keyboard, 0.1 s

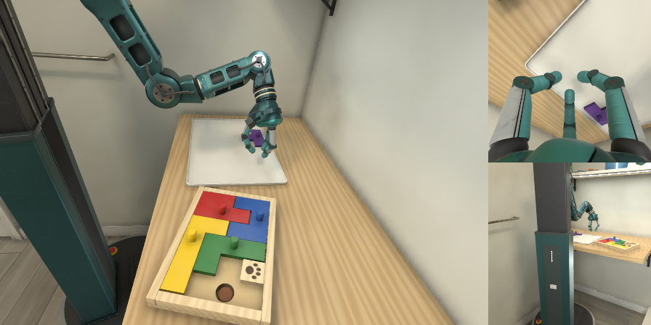R 84 374 633, -1 100 -1, -47 0 88, 30, tips 0 -23 152, 20 12 152, -20 12 152. Base. Camera 1319, 5 56 83, 100 -9 0

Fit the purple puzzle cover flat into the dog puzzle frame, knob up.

> d1 w24 q4
